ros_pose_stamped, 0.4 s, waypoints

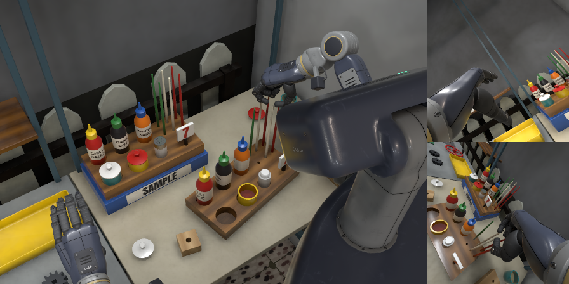R 400 -454 227, 7 8 -99, 93 35 9, 4, tips 17 32 106, 18 61 107, 7 43 74, -10 40 66, -21 39 60. L 507 79 254, 75 -43 -50, -43 25 -87, 96, tips 15 12 123, 21 -106 124, 4 -106 125, -13 -107 122, -28 -104 102. Base. Camera 2 336 1070, 39 -54 -75, -81 -59 0
right_pose: {position: {x: 0.4002, y: -0.4542, z: 0.2270}, orientation: {x: 0.566, y: 0.823, z: 0.053, w: 0.007}}
right_gripper: {position: 0.0045}
right_thumb: {thumb_x: 0.0173, thumb_y: 0.0324, thumb_z: 0.1062}
right_index: {index_x: 0.0182, index_y: 0.0607, index_z: 0.1073}
right_middle: {middle_x: 0.0067, middle_y: 0.0431, middle_z: 0.0737}
right_ring: {ring_x: -0.0097, ring_y: 0.0399, ring_z: 0.0659}
right_little: {little_x: -0.0214, little_y: 0.0395, little_z: 0.0596}
left_pose: {position: {x: 0.5075, y: 0.0791, z: 0.2544}, orientation: {x: -0.432, y: 0.750, z: -0.434, w: 0.250}}
left_gripper: {position: 0.0960}
left_thumb: {thumb_x: 0.0150, thumb_y: 0.0120, thumb_z: 0.1231}
left_index: {index_x: 0.0211, index_y: -0.1057, index_z: 0.1242}
left_middle: {middle_x: 0.0040, middle_y: -0.1063, middle_z: 0.1253}
left_ring: {ring_x: -0.0125, ring_y: -0.1069, ring_z: 0.1216}
left_little: {little_x: -0.0281, little_y: -0.1044, little_z: 0.1022}
base: {forward: 0.0000, left: 0.0000, turn_left: 0.000}

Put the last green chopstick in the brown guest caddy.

right_pose: {position: {x: 0.4007, y: -0.4539, z: 0.2060}, orientation: {x: 0.566, y: 0.822, z: 0.052, w: 0.007}}
right_gripper: {position: 0.0006}
right_thumb: {thumb_x: 0.0173, thumb_y: 0.0367, thumb_z: 0.1062}
right_index: {index_x: 0.0183, index_y: 0.0534, index_z: 0.1076}
right_middle: {middle_x: 0.0067, middle_y: 0.0431, middle_z: 0.0733}
right_ring: {ring_x: -0.0097, ring_y: 0.0398, ring_z: 0.0658}
right_little: {little_x: -0.0212, little_y: 0.0395, little_z: 0.0597}
left_pose: {position: {x: 0.5068, y: 0.0788, z: 0.2548}, orientation: {x: -0.432, y: 0.750, z: -0.434, w: 0.250}}
left_middle: {middle_x: 0.0040, middle_y: -0.1062, middle_z: 0.1253}
base: {forward: 0.0009, left: 0.0002, turn_left: 0.000}
